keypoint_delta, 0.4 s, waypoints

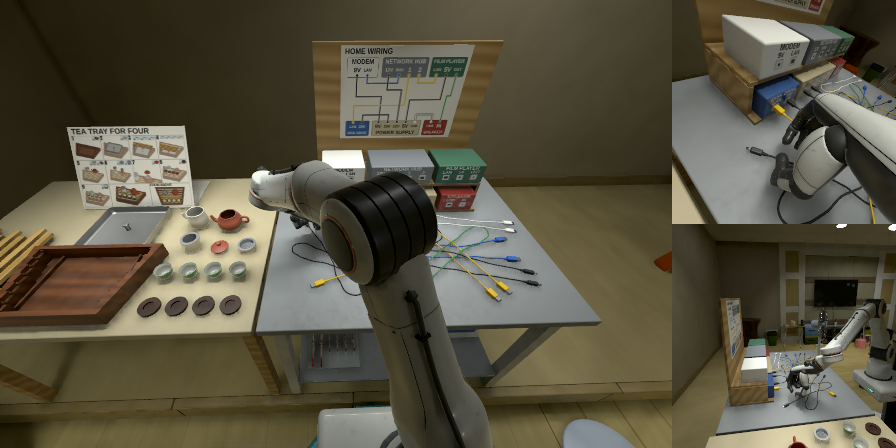R -83 603 675, -13 95 27, 89 -1 45, 7, tips 24 46 154, 25 87 157, 9 62 105, -14 57 94, -30 55 85. Base. Head -2 42. Camera 651, 0 67 74, 100 0 0

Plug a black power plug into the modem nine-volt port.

R484539534503500503495500499t500500501i500500500m500500500r500500500l501500500
